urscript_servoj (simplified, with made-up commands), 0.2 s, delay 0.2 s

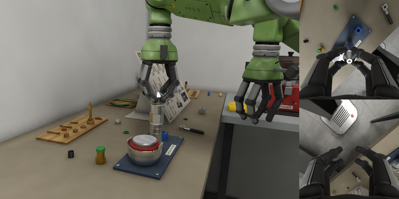R joints -36 -59 72 101 118 151 109, 261 -66 120, 0 0 -100, 71 71 0, 31, tips 18 -23 146, 18 24 147, -18 24 147, -18 -24 147. L joints -25 0 87 14 135 127 -165, 512 -2 155, 0 0 -100, -82 -57 0, 8, tips 20 12 145, 18 -13 146, -18 -10 145, -18 12 145. Torso joints 788. Base. Camera 315 574 287, 35 -91 -22, -93 -36 3
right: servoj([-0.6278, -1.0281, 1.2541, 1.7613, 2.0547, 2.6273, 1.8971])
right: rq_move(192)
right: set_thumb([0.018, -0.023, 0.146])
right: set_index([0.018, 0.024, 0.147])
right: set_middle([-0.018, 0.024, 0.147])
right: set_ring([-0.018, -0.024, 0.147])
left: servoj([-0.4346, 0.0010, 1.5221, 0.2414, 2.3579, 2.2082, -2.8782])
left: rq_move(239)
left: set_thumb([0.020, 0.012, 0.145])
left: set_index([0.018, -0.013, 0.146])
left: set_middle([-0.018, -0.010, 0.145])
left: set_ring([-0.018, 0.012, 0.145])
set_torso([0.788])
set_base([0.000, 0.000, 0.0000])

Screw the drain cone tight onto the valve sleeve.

right: servoj([-0.6273, -1.0284, 1.2526, 1.7631, 2.0556, 2.6264, 1.8973])
right: set_thumb([0.018, -0.024, 0.146])
right: set_middle([-0.018, 0.023, 0.147])
left: servoj([-0.4401, -0.0005, 1.5226, 0.2477, 2.3515, 2.2081, -2.8570])
left: rq_move(192)
left: set_thumb([0.019, 0.024, 0.147])
left: set_index([0.018, -0.024, 0.147])
left: set_middle([-0.018, -0.025, 0.147])
left: set_ring([-0.018, 0.024, 0.147])
set_base([0.000, 0.000, -0.0001])
